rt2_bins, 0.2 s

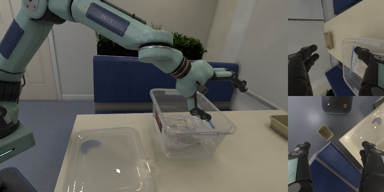R 532 9 335, 0 0 -100, 0 100 0, 152, tips 0 -92 177, 15 90 178, -15 90 178. L 814 562 284, 63 57 -53, -40 -35 -85, 113, tips 0 68 176, 15 -67 178, -15 -67 178. Camera 837 38 500, -46 77 -44, 83 55 10

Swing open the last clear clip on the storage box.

0 128 128 128 128 128 128 0 128 128 128 128 128 128 128 128 128 138 119 120 127 127 128 67 128 128 128 128 128 128 128 128 128
